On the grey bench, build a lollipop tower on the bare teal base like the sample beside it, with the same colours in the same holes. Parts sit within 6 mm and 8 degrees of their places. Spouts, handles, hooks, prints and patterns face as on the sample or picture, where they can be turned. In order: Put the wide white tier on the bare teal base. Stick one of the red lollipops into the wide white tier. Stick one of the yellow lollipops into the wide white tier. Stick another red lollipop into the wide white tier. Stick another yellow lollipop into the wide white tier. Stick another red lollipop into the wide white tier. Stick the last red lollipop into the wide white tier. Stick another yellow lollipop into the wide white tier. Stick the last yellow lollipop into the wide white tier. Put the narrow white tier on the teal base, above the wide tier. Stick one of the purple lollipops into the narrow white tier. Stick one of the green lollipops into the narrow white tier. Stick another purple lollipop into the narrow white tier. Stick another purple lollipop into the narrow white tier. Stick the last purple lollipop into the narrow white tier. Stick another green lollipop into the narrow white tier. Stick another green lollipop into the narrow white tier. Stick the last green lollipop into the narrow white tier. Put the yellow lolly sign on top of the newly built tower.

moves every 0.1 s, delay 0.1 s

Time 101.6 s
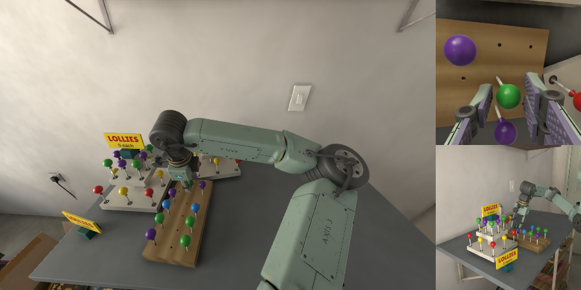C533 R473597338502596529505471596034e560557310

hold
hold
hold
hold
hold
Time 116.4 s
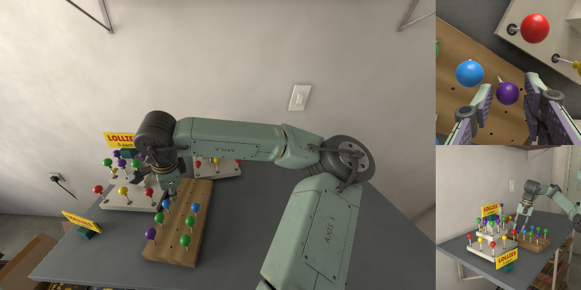C533 R461595328487596526457471585034e558551309

R500500500
R500499500500500500485
hold
hold
R500500500
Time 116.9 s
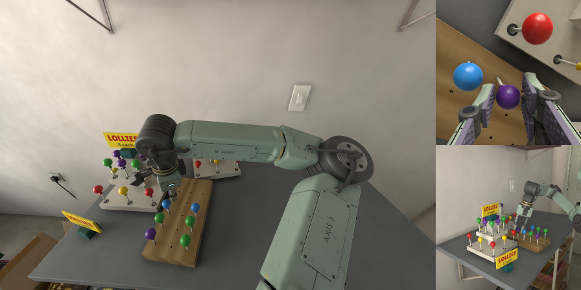C533 R461596328487596526457471585025e558552309

hold
hold
R500500500500500500496
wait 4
R500486500
R500471501
R501458503
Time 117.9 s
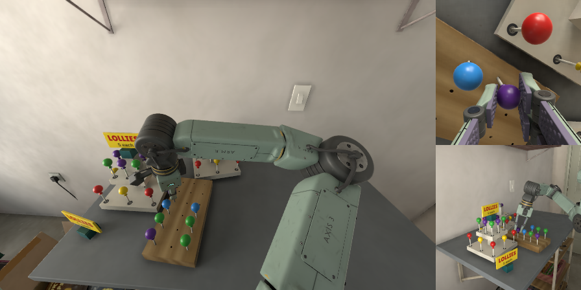C533 R461594328487596526457471585022e558551308

R503456508
R509458523
R515466538
R520474548
R521480552
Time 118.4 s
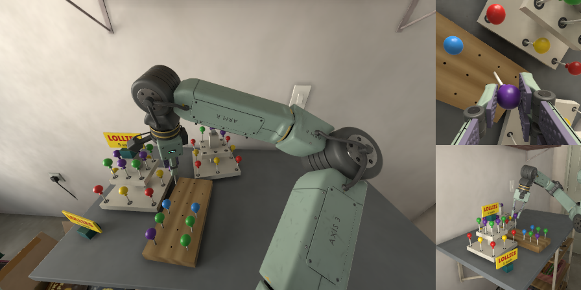C533 R464574337487596525457471585022e556545307

R521484553
R522486553
R522486553
R521486553
R519489549
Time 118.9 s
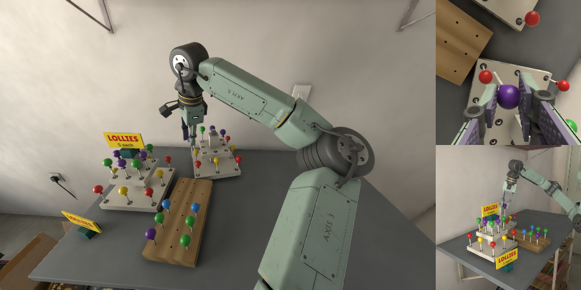C533 R475565363487596525457472586022e554546309

R517494542
R512501530
R507507517
R502506507
hold
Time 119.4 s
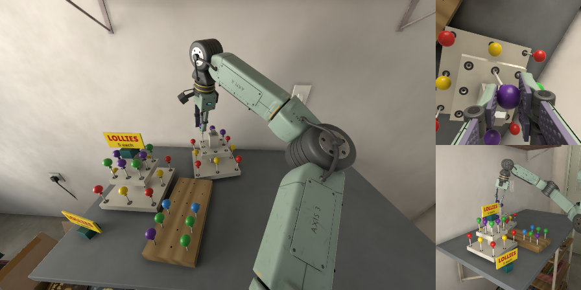C533 R482563381487596525457471585022e550547312

hold
hold
R500500501
R500500502
R500500502
hold
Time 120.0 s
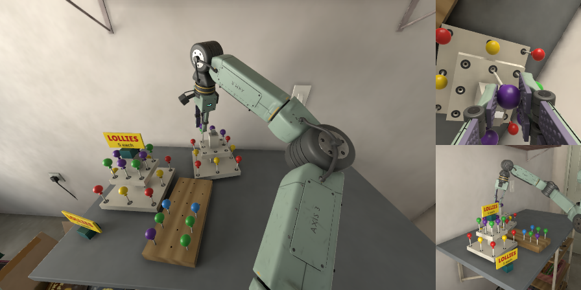C533 R482564382487596526457471585022e550547312

hold
hold
R500507500
R501513500
R501516500
R500514500
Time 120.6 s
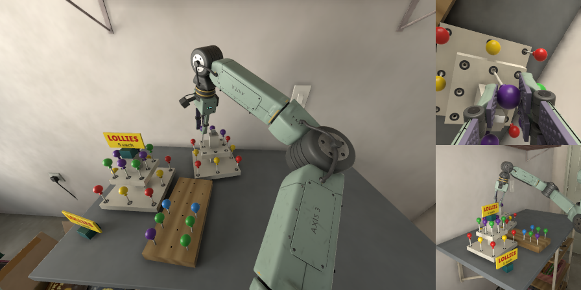C533 R483567382487596526457471585022e550548312

R499513500e505511502
R500512500
R500509500
R500504500500500500512
R500501500
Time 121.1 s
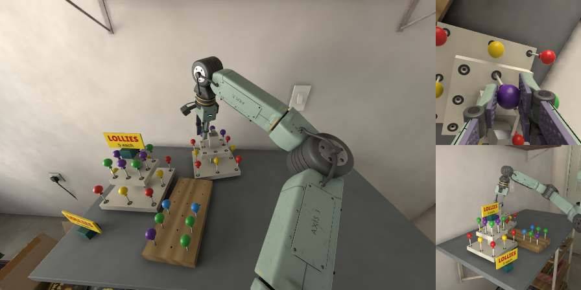C533 R483573382487596526457471585022e553552313

hold
hold
hold
hold
R502487496
R503474491500499500500
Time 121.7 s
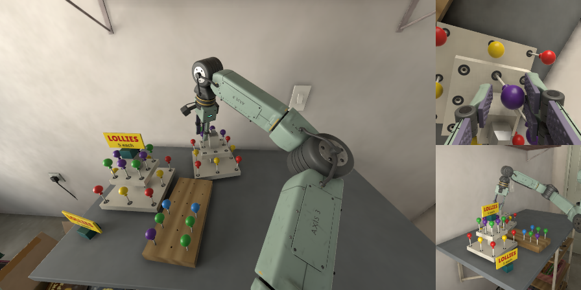C533 R483573382487596526457471585034e553553313

R501470480500495499500
R497477468499489499500
R492491457498483498500
R487503448497478498500
R484512445497476498500
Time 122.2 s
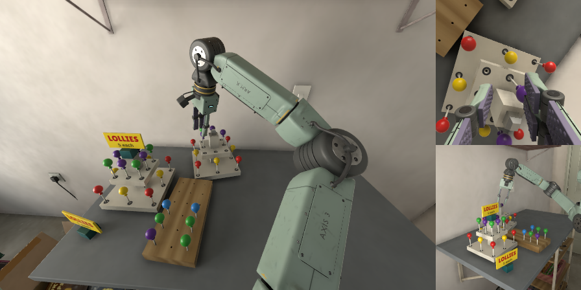C533 R482562370485596523445472579034e554548309

R483516445498475498500
R484518446498474499500e511511496
R483519444497473499500e512506493
R483519444497474500500
R483519445498475501500
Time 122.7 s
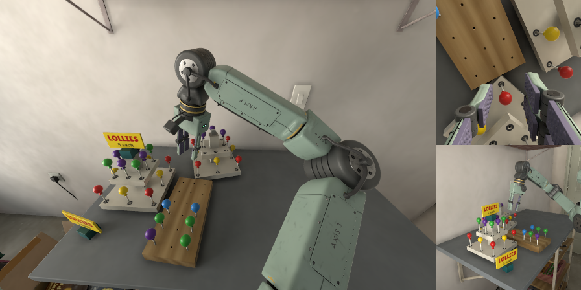C533 R474569342480597513416476548034e561552307

R483519445499474502500
R483518446499474502500
R483518445499474502500
R483519445499475502500
R484519452499478503500
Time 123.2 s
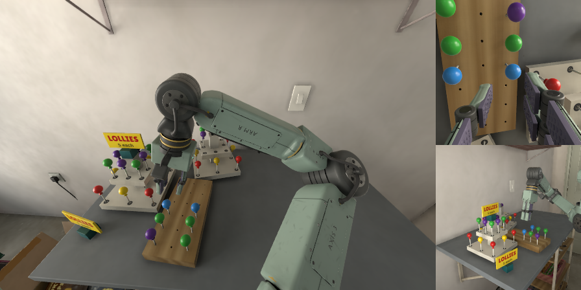C533 R465579314475597502404474507034e561561310

R486519458499480503500
R489517472499487502500
R492514485499493501500
R495509494
hold
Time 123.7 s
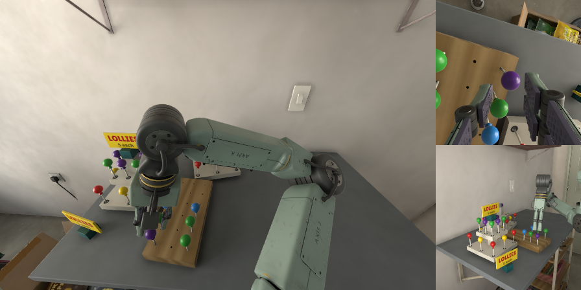C533 R459587297472596495406471481034e557567315

hold
hold
R497508500
R495517501
R494520500
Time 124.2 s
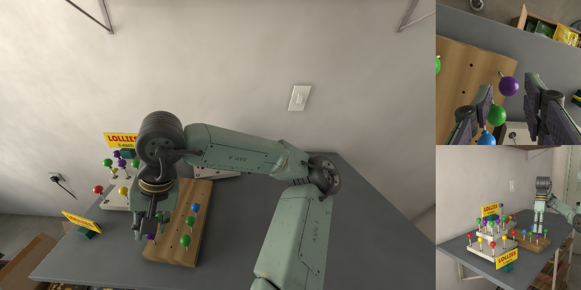C533 R458590296472596494406471480034e556568316

R494517499
R496510499
hold
hold
R500500500500500501485
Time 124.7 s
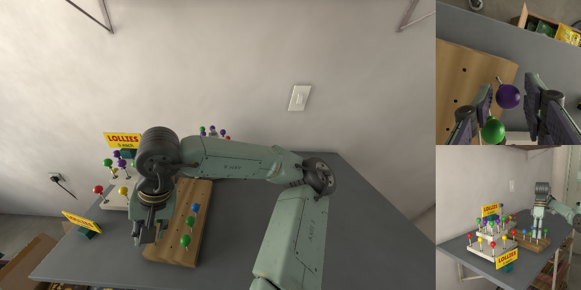C533 R456596296472596494406471480034e555571317

hold
hold
hold
hold
hold
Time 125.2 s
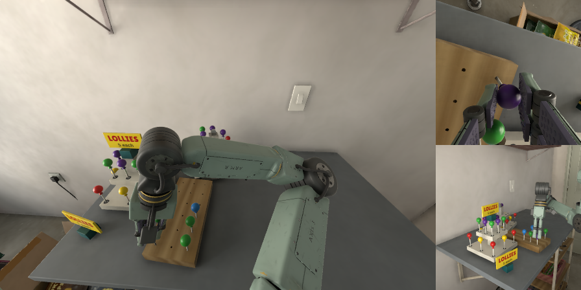C533 R456596296471595494407470480022e556571317

R501500500500500500496
hold
hold
R500500500
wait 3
R500486500
R500471500
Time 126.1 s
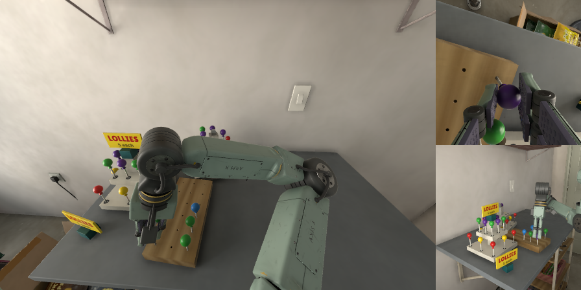C533 R456596296471595494407470480022e556571317

R502463501
R506465502
R517473505
R528481511e520501485
R533488525e529500476
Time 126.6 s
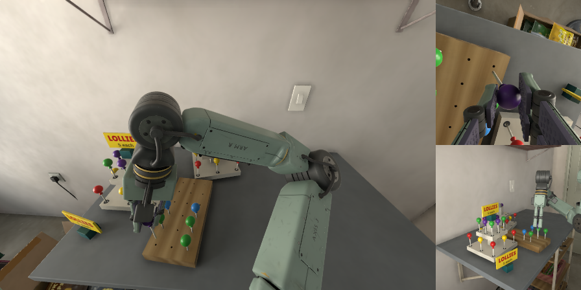C533 R459580297471595494407470480022e556564315

R532488538e530492471
R528488547500500499500e526482469
R525487552e517481476
R523487554e508481483
R521487556e502482490
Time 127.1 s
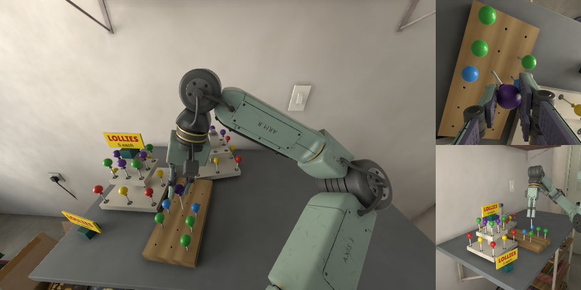C533 R474574316471595493407470480022e568560303

R520487556e496488499
R519487555e491494507
R519487556e487497512
R519488556e483495515
R519487556e480493516
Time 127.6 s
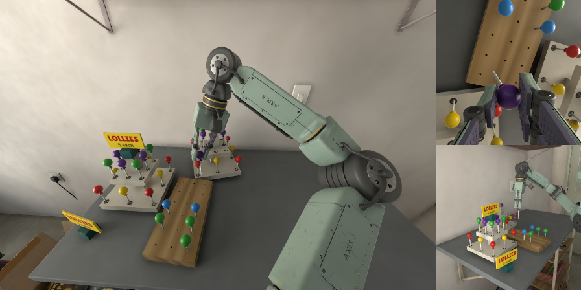C533 R485567344471595493407470480022e566555303

R518488554e478492516
R516490551e477492515
R514495544
R510502531
R505507519
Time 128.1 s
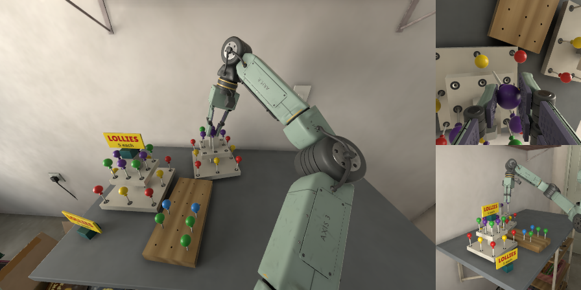C533 R494562370471595493407470480022e555552311

R501507508
hold
hold
hold
R500499501
R499499502
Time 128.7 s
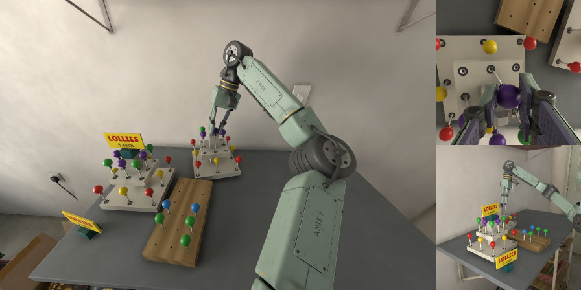C533 R496564374471596494406471480022e553553313

hold
hold
hold
R501507499
R501513499
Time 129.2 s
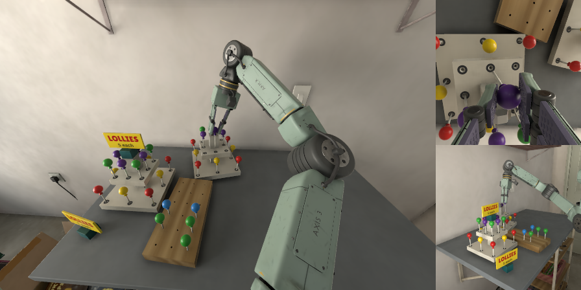C533 R495564375471596494406471480022e553552313

R501517500
R500514500
R500513500e506504497
R500512500e506500495
R501509500e505497495
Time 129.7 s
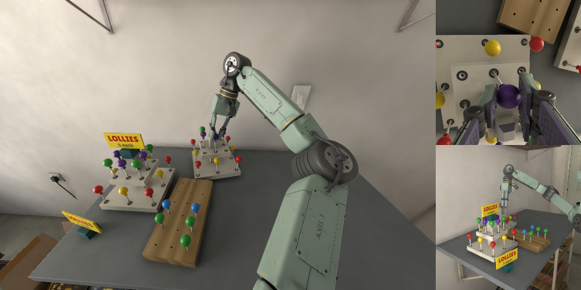C533 R495571375471596494406471480022e556556312

R500504500500500500512e503495495
R500501500
hold
hold
hold
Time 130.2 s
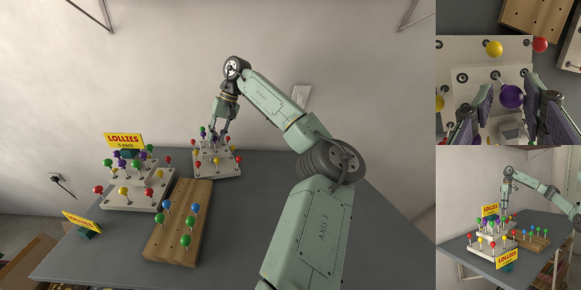C533 R496573375471596494406471480034e557555311

hold
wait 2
R504487501
R507475500
R507470491
R504476480
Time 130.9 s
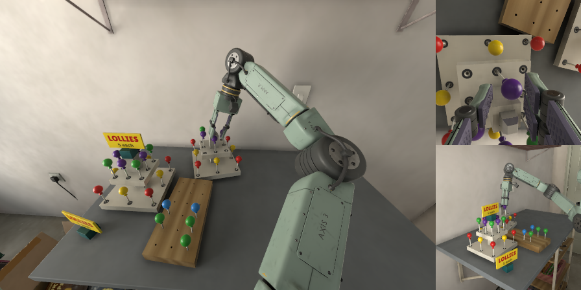C533 R497567375471596494406471480034e556552310

R499489464
R494502452
R490512445
R489516445e528509475
R488518444e525508476
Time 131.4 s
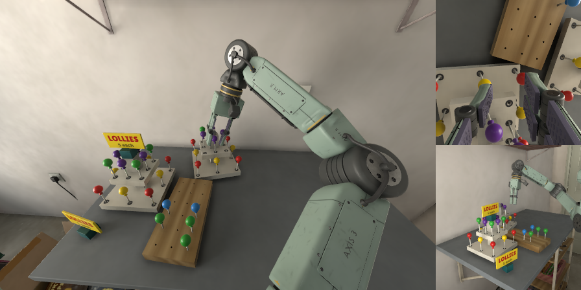C533 R495565353472596495406471480034e565551302

R487518444e522508477
R487518445e519508479
R488519445e517508480
R488518446e515507481
R488518445e513506482
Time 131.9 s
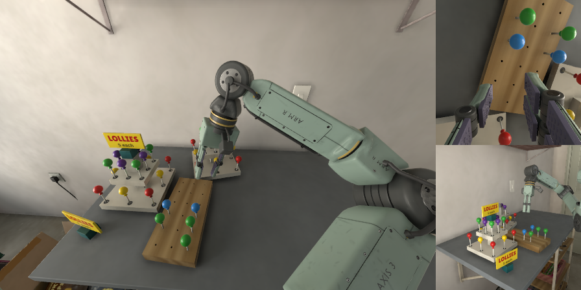C533 R489574325472596495406471480034e576555290

R487518444e511504483
R488518446e509503485
R488519450e508504488
R489518458e506503491
R491517473
